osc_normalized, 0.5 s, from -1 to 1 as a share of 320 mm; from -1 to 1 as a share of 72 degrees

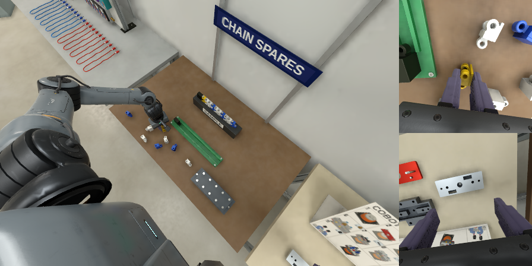R 340 -486 186, 0 0 -100, 0 100 0, 94. L 299 468 40, 0 0 -100, -98 20 0, 20. Base. Head 47 69. Camera 198 41 921, 25 27 -93, 73 -68 0

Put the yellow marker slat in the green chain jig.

[0.000, 0.000, 0.000, 0.000, 0.000, 0.000, -1.00, 0.007, -0.007, 0.041, 0.000, 0.000, -0.069, 1.00, 0.000, 0.000, 0.000, 0.000, 0.000]
